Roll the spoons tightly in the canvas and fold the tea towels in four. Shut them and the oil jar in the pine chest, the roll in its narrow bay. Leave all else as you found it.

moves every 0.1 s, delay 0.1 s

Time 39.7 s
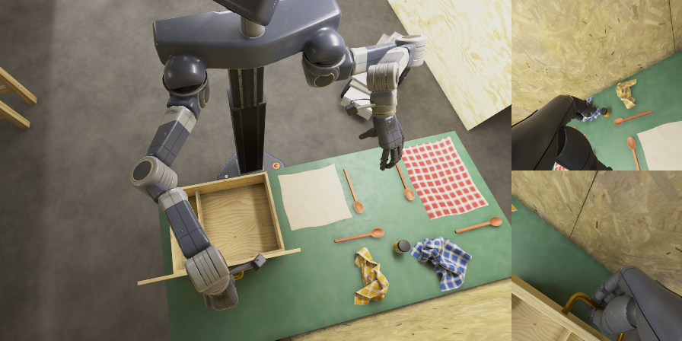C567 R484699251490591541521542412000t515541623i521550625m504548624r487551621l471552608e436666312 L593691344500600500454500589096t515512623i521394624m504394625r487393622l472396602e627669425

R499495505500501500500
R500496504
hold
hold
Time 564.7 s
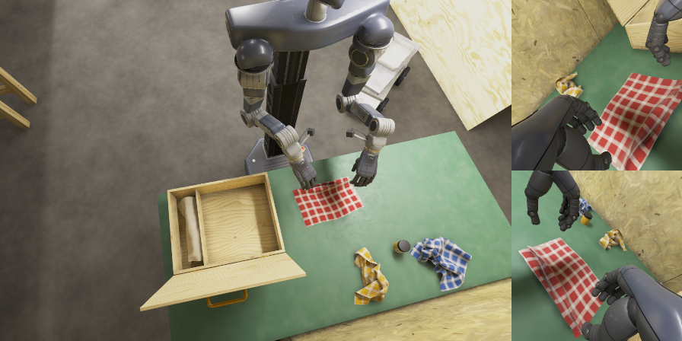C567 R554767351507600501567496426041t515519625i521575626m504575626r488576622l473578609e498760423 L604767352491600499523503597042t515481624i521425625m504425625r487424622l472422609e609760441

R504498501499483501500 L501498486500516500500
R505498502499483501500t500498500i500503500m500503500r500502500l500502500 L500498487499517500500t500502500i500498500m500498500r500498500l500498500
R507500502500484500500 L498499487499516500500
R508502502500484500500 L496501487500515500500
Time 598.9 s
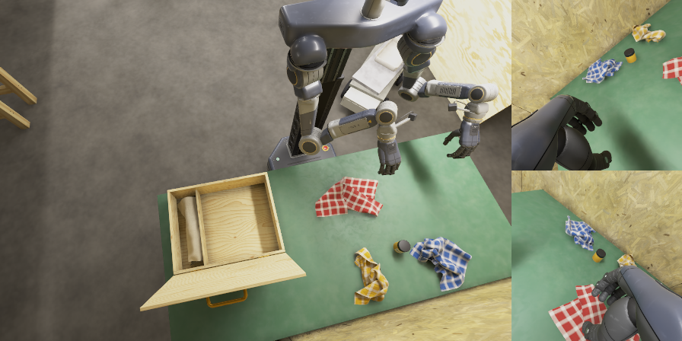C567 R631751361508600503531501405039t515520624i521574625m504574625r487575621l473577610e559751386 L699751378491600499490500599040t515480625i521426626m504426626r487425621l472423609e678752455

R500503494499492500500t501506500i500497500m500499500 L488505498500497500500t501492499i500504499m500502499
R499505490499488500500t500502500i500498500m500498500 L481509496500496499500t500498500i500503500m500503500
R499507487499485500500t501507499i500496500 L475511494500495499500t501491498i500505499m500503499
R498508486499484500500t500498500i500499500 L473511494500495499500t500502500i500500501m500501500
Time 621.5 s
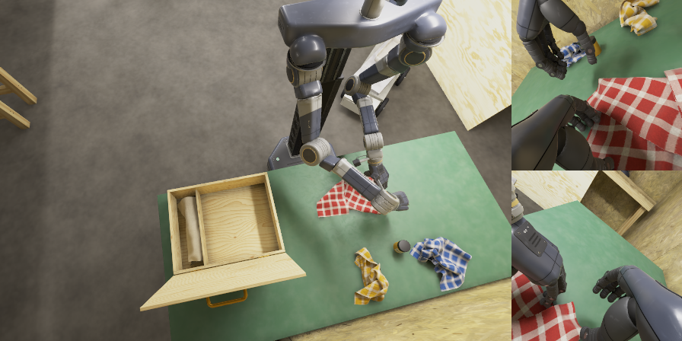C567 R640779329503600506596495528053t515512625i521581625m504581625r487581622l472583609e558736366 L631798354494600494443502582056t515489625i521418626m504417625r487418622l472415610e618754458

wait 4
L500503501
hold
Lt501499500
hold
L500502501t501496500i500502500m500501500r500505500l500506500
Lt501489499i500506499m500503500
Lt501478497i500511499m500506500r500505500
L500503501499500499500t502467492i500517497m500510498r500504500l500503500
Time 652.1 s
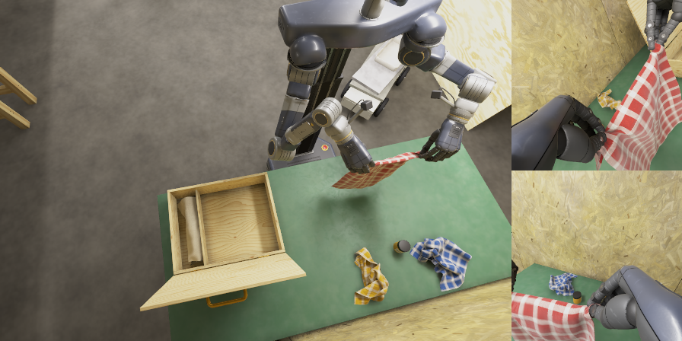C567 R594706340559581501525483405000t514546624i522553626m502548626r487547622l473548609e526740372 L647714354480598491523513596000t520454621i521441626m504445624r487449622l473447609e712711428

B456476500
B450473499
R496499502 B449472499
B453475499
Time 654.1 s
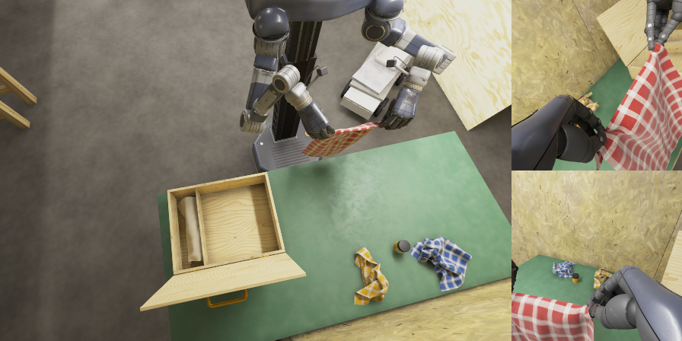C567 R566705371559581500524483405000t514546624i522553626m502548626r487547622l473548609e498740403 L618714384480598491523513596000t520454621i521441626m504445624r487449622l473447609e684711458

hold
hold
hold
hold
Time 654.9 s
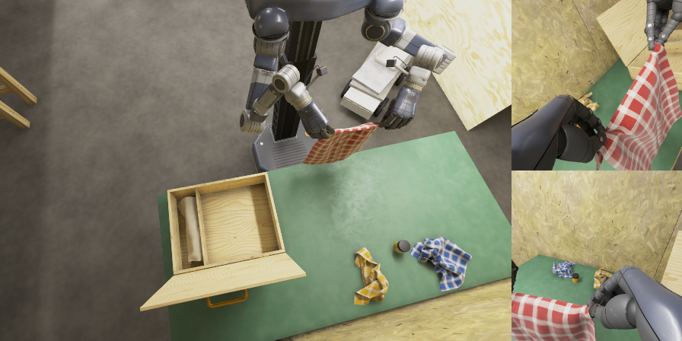C567 R566705371559581500524483405000t514546624i522553626m502548626r487547622l473548609e498740403 L618714384480598491523514596000t520454621i521441626m504445624r487449622l473447609e684711458

hold
hold
hold
hold
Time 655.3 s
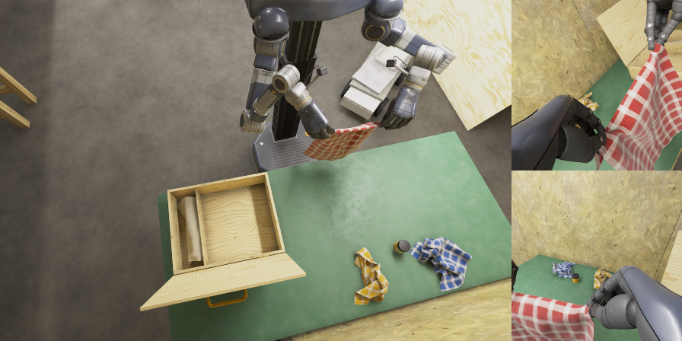C567 R566705371559581500524483405000t514546624i522553626m502548626r487547622l473548609e498740403 L618714384480598491523514596000t520454621i521441626m504445624r487449622l473447609e684711458

hold
hold
hold
hold
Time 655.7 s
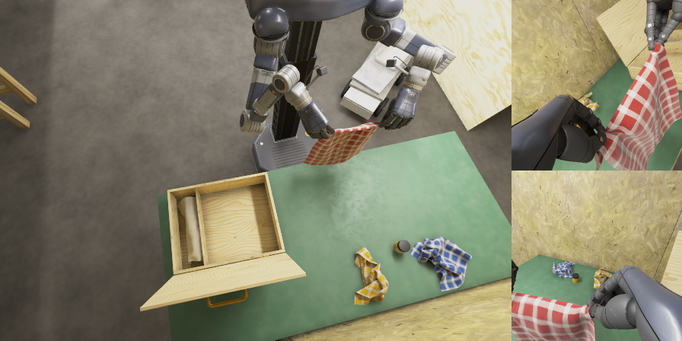C567 R566705371559581500524483405000t514546624i522553626m502548626r487547622l473548609e498740403 L618714384480598491523514596000t520454621i521441626m504445624r487449622l473447609e684711458

hold
hold
hold
hold
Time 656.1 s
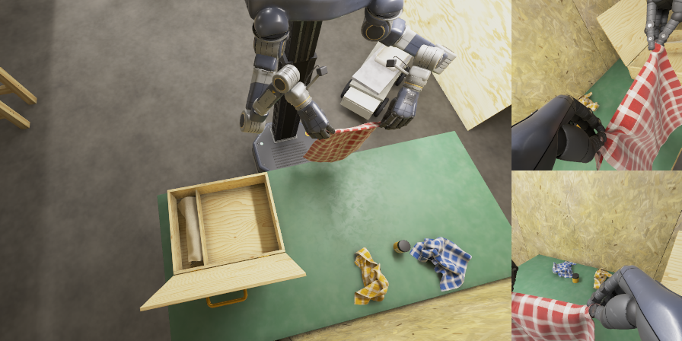C567 R566705371559581500524483405000t514546624i522553626m502548626r487547622l473548609e498740403 L618714384480598491523514596000t520454621i521441626m504445624r487449622l473447609e684711458

hold
hold
hold
hold
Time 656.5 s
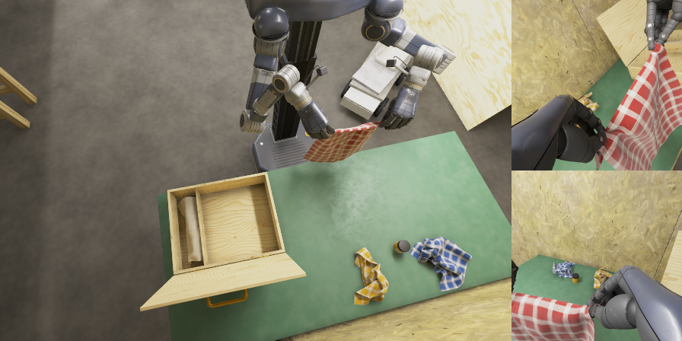C567 R566705371559581500524483405000t514546624i522553626m502548626r487547622l473548609e498740403 L618714384480598491523514596000t520454621i521441626m504445624r487449622l473447609e684711458

hold
hold
hold
hold
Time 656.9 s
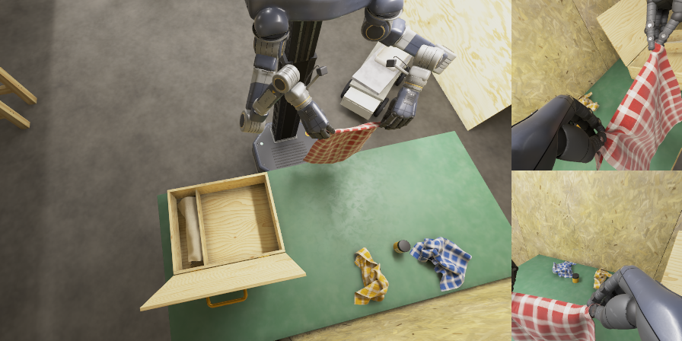C567 R566705371559581500524483405000t514546624i522553626m502548626r487547622l473548609e498740403 L618714384480598491523514596000t520454621i521441626m504445624r487449622l473447609e684711458

hold
hold
hold
hold
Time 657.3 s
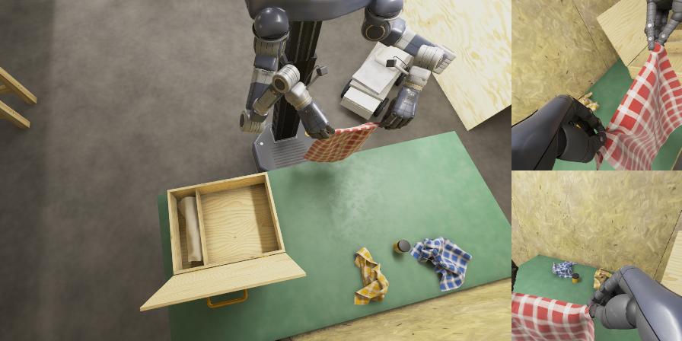C567 R566705371559581500524483405000t514546624i522553626m502548626r487547622l473548609e498740403 L618714384480598491523514596000t520454621i521441626m504445624r487449622l473447609e684711458

hold
hold
hold
hold
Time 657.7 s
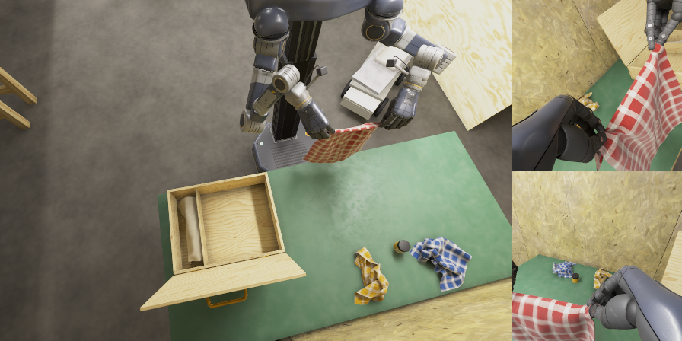C567 R566705371559581500524483405000t514546624i522553626m502548626r487547622l473548609e498740403 L618714384480598491523514596000t520454621i521441626m504445624r487449622l473447609e684711458

R498501506501500502500 L498501506501499499500
R496503511502500504500 L496504511
R494505516502501506500e492492494 L494507516502499498500
R493507519503501508500e486488492 L492509520504498498500
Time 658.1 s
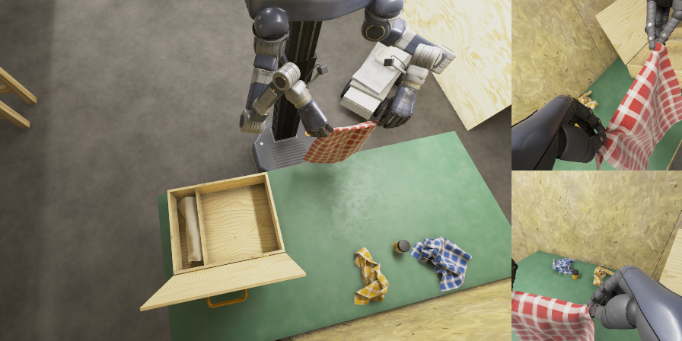C567 R564707375555584502525486404000t514546624i522553626m502548626r487547622l473548609e496739401 L617716388482598493522511597000t520454621i521441626m504445624r487449622l473447609e684711459

R492508520504500508500e484484491 L491509521504497498500
R492509520504500508500e484484492 L492511520504497498500
R494511517504501508500e484486494 L493513517504498498500
R495513514503501507500e485489498 L495515514503499498500
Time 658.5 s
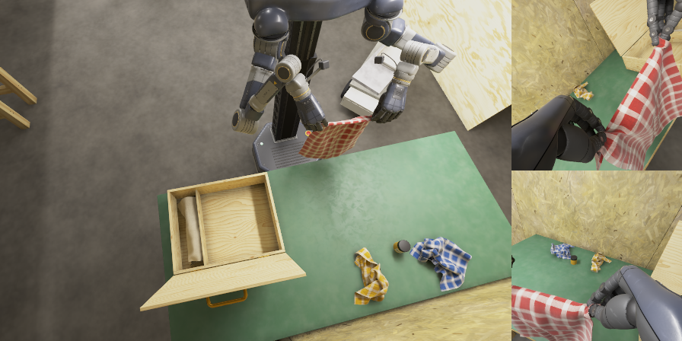C567 R561711382546589506525493403000t514546624i522553626m502548626r487547622l473548609e491734399 L614720396484599497519506598000t520454621i521441626m504445624r487449622l473447609e684711459

R496517510502500505500i497476489e484497506 L496518510502499499500
R498519507501499503500e482503512 L497521507502500499500
R498521505501500502500e482504516 L498522505
R498522503501500502500e484506517 L499523504501500500500
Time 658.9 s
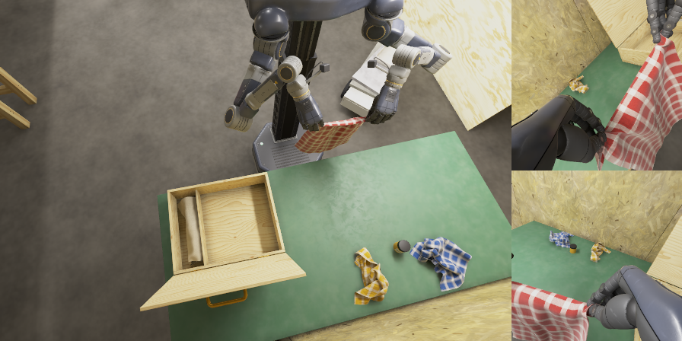C567 R560720386540591508525498403000t514546624i522553626m502548626r487547622l473548609e482733403 L612730400486599501518502598000t520454621i521441626m504445624r487449622l473447609e683716463

R499522502501500502500e490510518 L500523503501500500500
R500522501500500502500e496513519 L501523501
R501520497500500502500 L501521498501500499500
R502519493 L502520495
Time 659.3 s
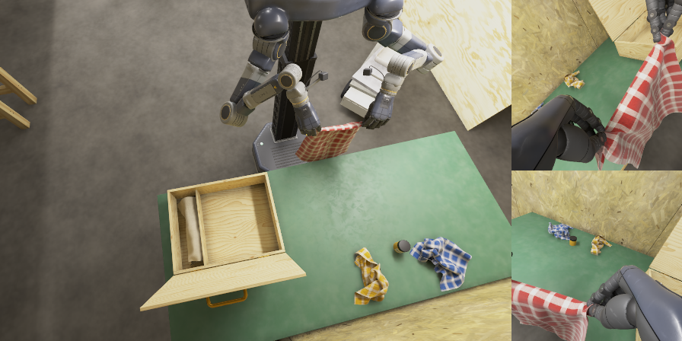C567 R560728386537592509525500403000t514546624i522553626m502548626r487547622l473548609e479736409 L612739400486599502518501598000t520453621i521441626m504445624r487449622l473447609e681721468

R502517488 L503517491
R503516484 L503515488
R503515482 L504514486
R504515481 L504514485
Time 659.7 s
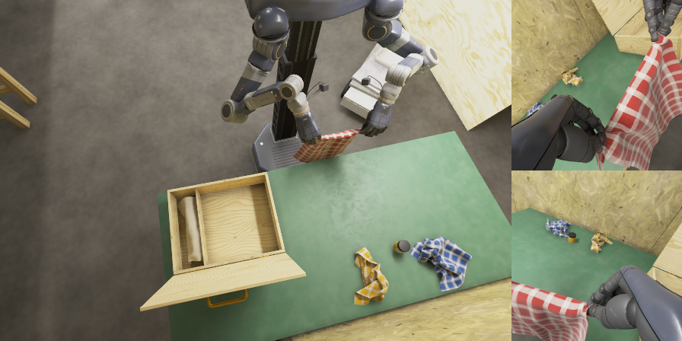C567 R562736381537593510525500403000t514546624i522553626m502548626r487547622l473548609e479741415 L613746395486599503518500598000t520453621i521441626m504445624r487449622l473447609e679725470

R504514480 L504513485
R504514480e507505503 L504513485e499501496
R504514481 L504513485
R504514481 L505513485
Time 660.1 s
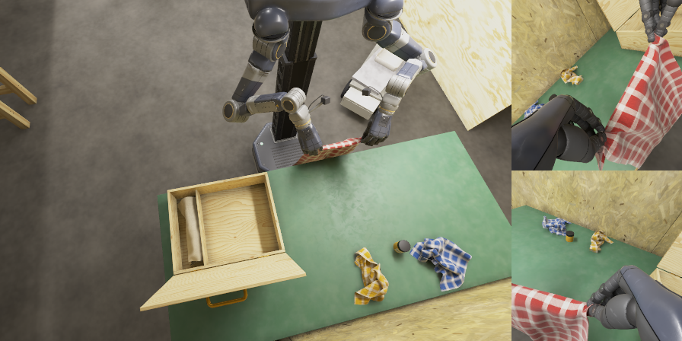C567 R564743372537593510525500403000t514546624i522553626m502548626r487547622l473548609e481743417 L615752389487599503518500598000t520453621i521441626m504445624r487449622l473447609e678727468

R504515481 L504513485
R504515481499500501500 L504513485
R504516482 L504514486
R504516482 L504514486
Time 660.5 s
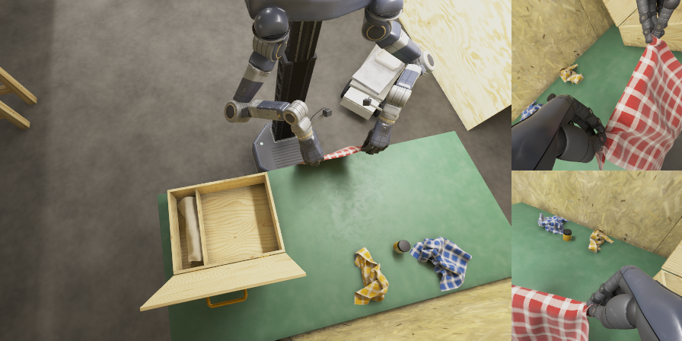C567 R566750363536593510525500403000t514546624i522553626m502548626r487547622l473548609e483745417 L617759381487599503518500598000t520453621i521441626m504445624r487449622l473447609e676728466

R504516482 L504514486
R504516482499500501500 L504515486
R504517483 L504515485
R504516482e502497493 L504514485
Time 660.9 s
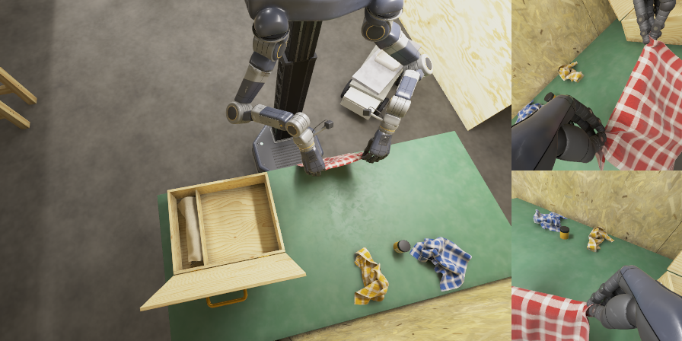C567 R568758356535593510526500403000t514546624i522553626m502548626r487547622l473548609e484745416 L619766375486599503518500598000t520453621i521441626m504445624r487449622l473447609e674730463

R504516482499500501500 L504514486
R503516482 L504514486e498499492
R504517483 L504514486t500475486
R504517483499501501500 L504514486
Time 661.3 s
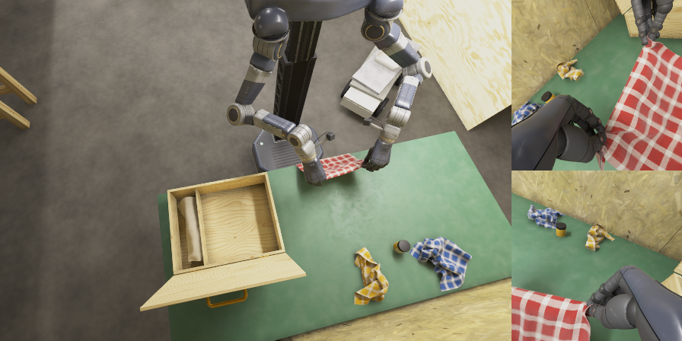C567 R570764349534594509526500403000t514546624i522553626m502548626r487547622l473548609e485744414 L621772369487599503518500598000t520453621i521441626m504445624r487449622l473447609e673730460

R504516483 L504514486
R504516482499500501500 L504513486
R504516482499500502500 L504513486
R504516483499500503500 L503513486
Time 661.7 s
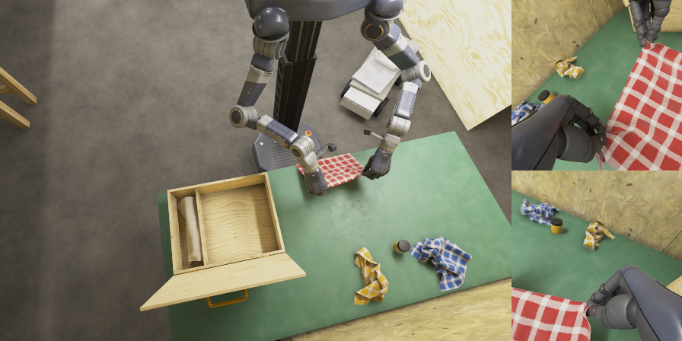C567 R572773340532594509525500403000t514546624i522553626m502548626r487547622l473548609e489743410 L622779361487599503518500598000t520453621i521441626m504445624r487449622l473447609e671731455

R504516483 L504512486
R504516483499500502500 L504512486
R504515483499500503500 L504512486
R504515483499500503500e509492486 L504512486
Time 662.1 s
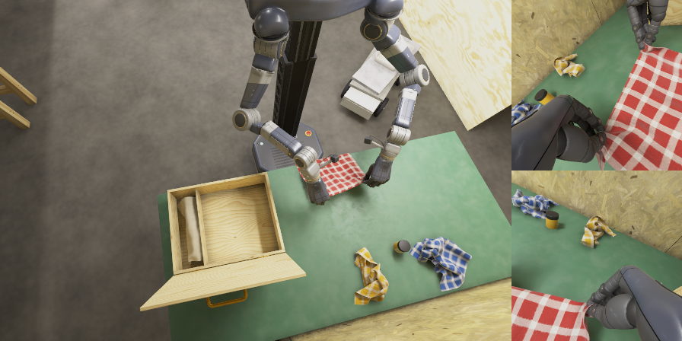C567 R574780332528596508526501403000t514546624i522553626m502548626r487547622l473548609e493740405 L624785355486599503518500598000t520453621i521441626m504445624r487449622l473447609e668731451

R504516483499501502500e510492487 L504511485
R504516483498501502500e512493488 L504511485
R504515482 L504510485
R504514482499500501500 L504509485
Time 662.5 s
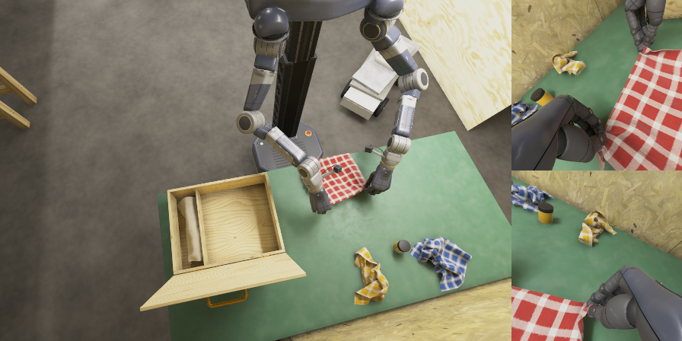C567 R576787325526596507525500403000t514546624i522553627m502548626r487547622l473548609e497737400 L626790348486599503518500598000t520453621i521441626m504445624r487449622l473447609e666731445

R504513481 L505508484
R503512481 L505508484
R503510485 L503506487
R502507490 L502503491e496495489
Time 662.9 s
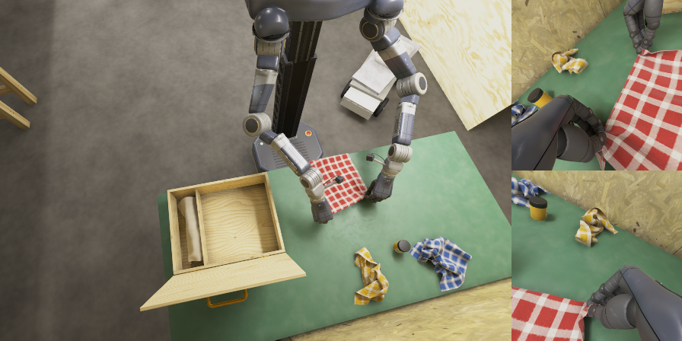C567 R578793317525596507525500403000t514546624i522553627m502548626r487547622l473548609e502735396 L628794342486599503518500598000t520453621i521441626m504445624r487449622l473447609e663730440

R500503495 L502501497
hold
L500499502
hold
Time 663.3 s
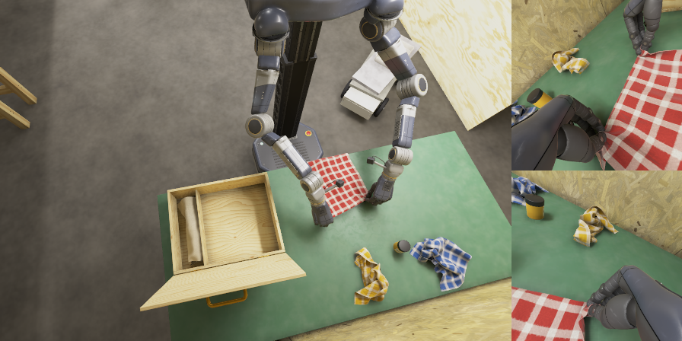C567 R579794315526596507525500403000t514546624i522553627m502548626r487547622l473548609e505734395 L628795340487599502518500598000t520453621i521441626m504445624r487449622l473447609e662729438

L500499501
hold
hold
hold
hold
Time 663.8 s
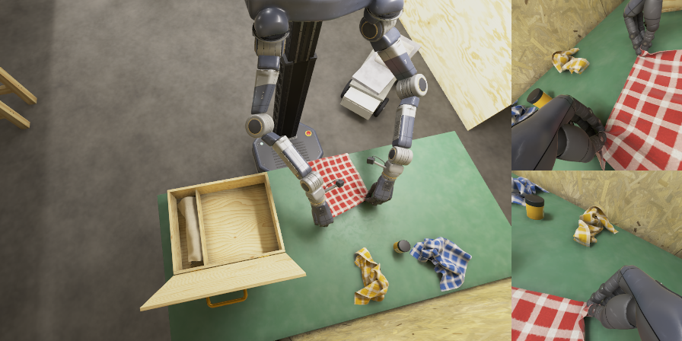C567 R579794315526596506525500403000t514546624i522553627m502548626r487547622l473548609e505734395 L628795340487599502518500598000t520453621i521441626m504445624r487449622l473447609e662729438

hold
hold
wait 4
R499500500499500501500 L501499499
R500500499498500501500 L502499496499500501500
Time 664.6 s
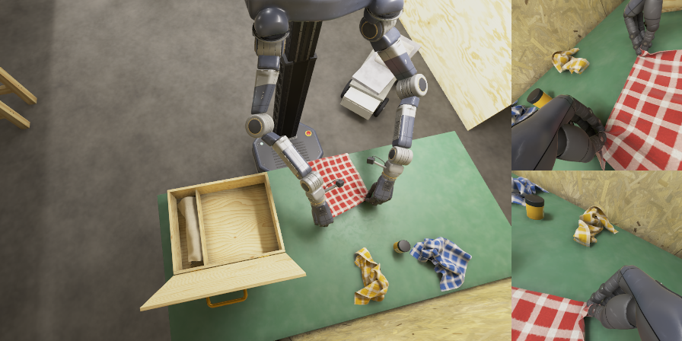C567 R579794315526596506525500403000t514546624i522553627m502548626r487547622l473548609e505734395 L628795340487599502518500598000t520453621i521441626m504445624r487449622l473447609e662729438

R501499497497500500500 L503499493497500501500
R501499495496500500500 L504499491497500500500
R501500495496500500500 L503499490497500500500
R500500495496500500500 L503498490496499501500
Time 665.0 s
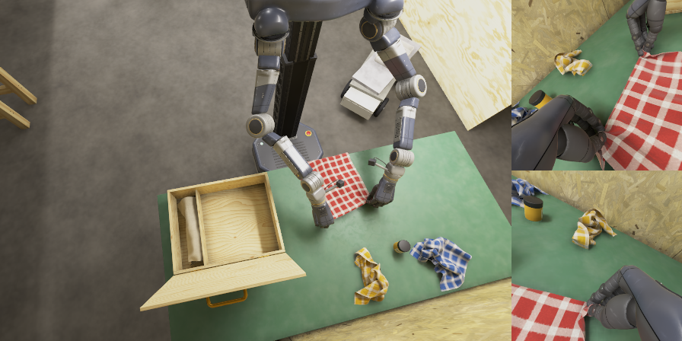C567 R579794313525597502525496403000t514546624i522553627m502548626r487547622l473548609e506734395 L629795336486599500518503598000t520453621i521441626m504445624r487449622l473447609e661729436

R500499495496500500500 L504498490496499501500
R501499495496500500500 L504499490497500500500
R501499494495500500500 L504499490497500500500
R501500494495500501500 L504499490496500501500
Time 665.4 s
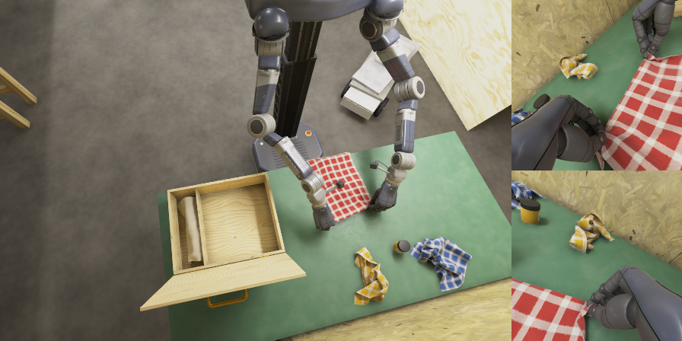C567 R580794310525597497525490404000t514546624i522553627m502548626r487547622l473548609e507734394 L631795331485599495518508598000t520453621i521441626m504445624r487449622l473447609e659729434

R501500495496500501500 L503499490496500501500
R501499495496500500500 L504499490497500500500
R500499495496500500500 L504498489497500500500
R501500495496500500500 L503498490496500501500
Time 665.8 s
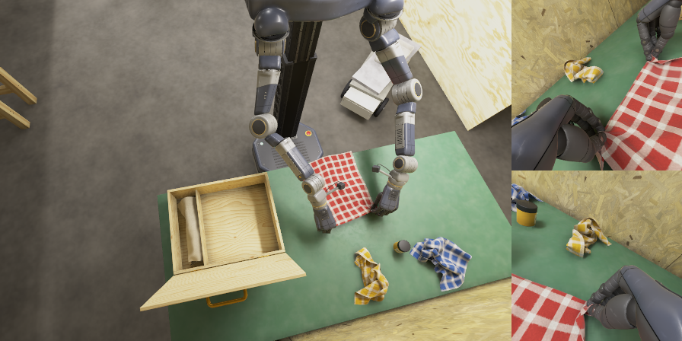C567 R581795307525596491525484404000t514546624i522553626m502548626r487547622l473548609e509734394 L632795326484598490518513598000t520453621i521441626m504445624r487449622l473447609e656729431

R500500496496501500500 L503499493
R500499498 L502499496498499500500
R500499500499500500500 L501498498
hold
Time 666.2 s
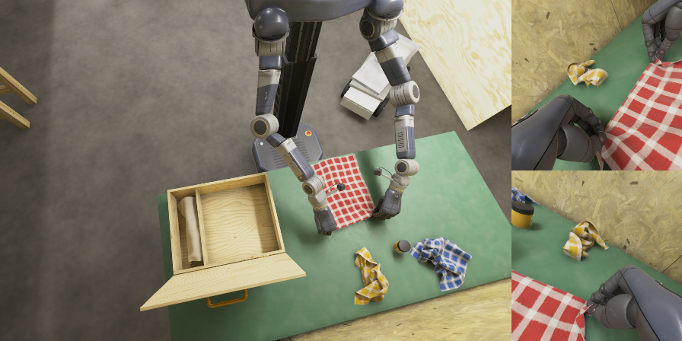C567 R581795305525596486525480405000t514546624i522553626m502548626r487547622l473548609e510734394 L633795322483598486518517597000t520453621i521441626m504445624r487449622l473447609e653729429

hold
hold
R498498501t505529484i497479490m503492495r500501500l499501500 L500498502t499478488i498520492m501506497
R498497501t503516493i498487495m502496497r500503500l499503500 L501497502t497491496i499512496m501501499r500496500l499496500
R498497501t502494500i499506500m501509500r500511500l499513501 L501496502t496509502i500501499m500495501r500491500l499491500
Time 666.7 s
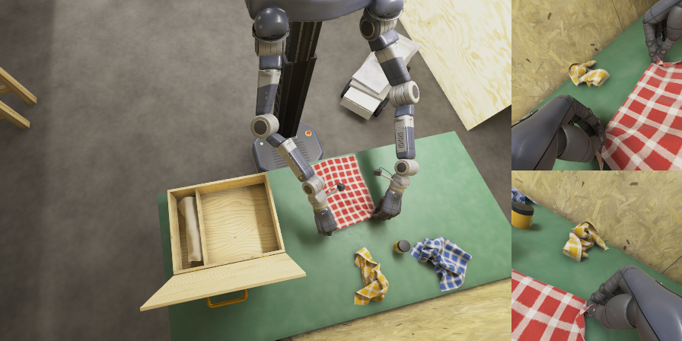C567 R581795304525596486525479405000t514546624i522553626m503548626r487547622l472549609e510734394 L634795322483597486517517597000t519453621i520441626m504445624r487448622l473447609e653729429

R498497501t501494501i499500499m500505500r500506500l499506500 L501496502t496513503i501499499m500495501l501494500
R498496501t501484501i499508498m501513500r500511500l501512500 L501496502t495520503i500493499m500489501r500491499l500493500
R499496502499500500500t500490501i499502498m501505500r500503500l501502500 L500496502499501500500t498511501i500496500m500496500r500497500
R499497502t500487500i499510499m501510500r500510500l501509500 L500496502t499510500i500491500m500492500r500491500l500490500
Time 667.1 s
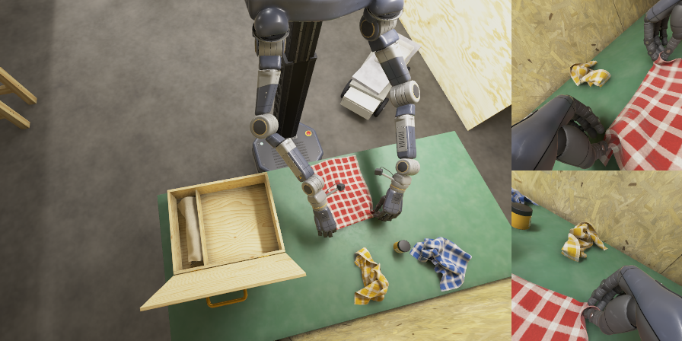C567 R580793304525596485525479405010t515534625i521559625m504560625r487559622l472561609e509734394 L634794322483597485518518597019t515470625i521437625m504436625r487438621l472437609e653729429

R499497502t500497500i500503501m500502500r500504500l500503500 Lt500502500i500497500m500498500r500496500l500494500
R499497501t500491500i500510501m500510500r500511500l500509500 L499497502t500507500i500492500m500492500r500491500l500491500
R499496502t500498500i500504501m500504500r500504500l500505500 L499495502t500503500i500497500m500497500r500496500l500496500
R498493505500499500500t500492500i500509500m500509500r500509500l500510500 L499491505500500499500t500506500i500494500m500494500r500494500l500494500e508495502
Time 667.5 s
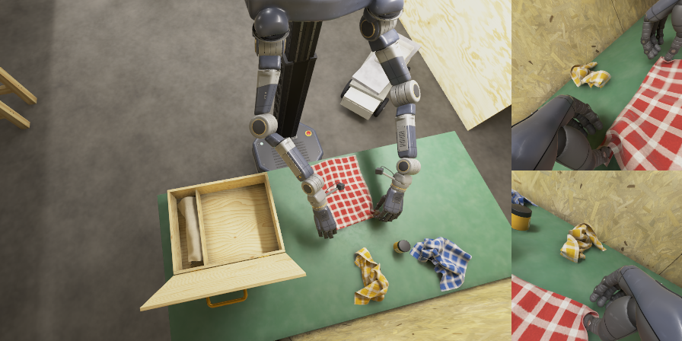C567 R580792304525596485525479405026t515526625i521567626m504568625r487568622l472569610e509734395 L634793322483597485518518597031t515476624i521430625m504430625r487429622l472428610e654729430

R497489509500498501500t500498500i500502500m500502500r500502500l500503500e490498500 L499488509i500497500m500497500
R496486510500498502500t500493500i500506500m500506500r500507500l500507500 L500486511500499499500t501504500i500496500m500496500r500496500l500496500
R496485510499497501500t500498500i500502500m500502500r500502500l500502500 L499486511t501503500i500497500m500497500r500497500l500497500
R496487511499497501500t500494500i500505500m500505500r500505500l500505500 L499486510500499499500t500503500i500497500m500497500r500497500l500497500
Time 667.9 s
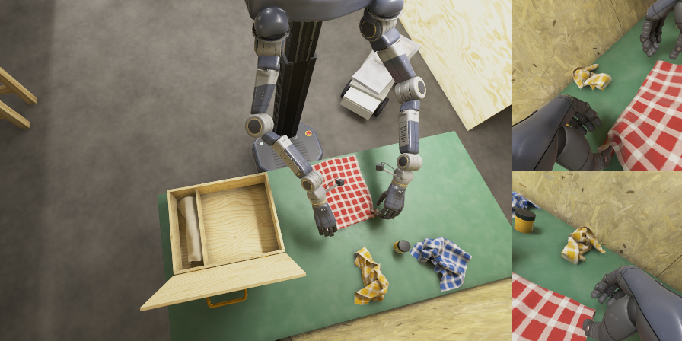C567 R579788307524596485527479406035t515522625i521572626m504572626r487573622l472575610e505734395 L634788325484598485517518597039t515480624i521426625m504426625r487426622l472424610e659728433

R496488510500497501500t500498500i500502500m500502500r500502500l500502500 L499486509t500504500i500497500m500496500r500497500l500496500
R496487509500498501500t500495500i500504500m500504500r500504500l500504500 L499486509500500499500
R496486510500498502500t500497500 L499486510500500499500t500504500i500497500m500497500r500497500l500497500
R497486511500497502500t500496500i500504500m500504500r500504500l500504499 L499486510500499499500
